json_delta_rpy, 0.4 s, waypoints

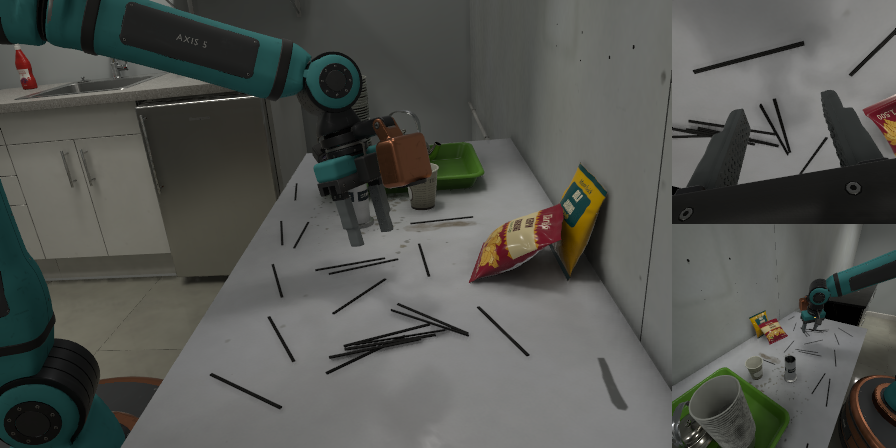R 533 283 97, 26 -11 -96, 33 94 -2, 56. Camera 857 -414 431, -44 81 -38, 89 44 -11

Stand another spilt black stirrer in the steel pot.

{"arm": {"position": {"x": 15.4, "y": -27.7, "z": -20.9}, "rotation": {"roll": -2.9, "pitch": -11.7, "yaw": -1.5}}}
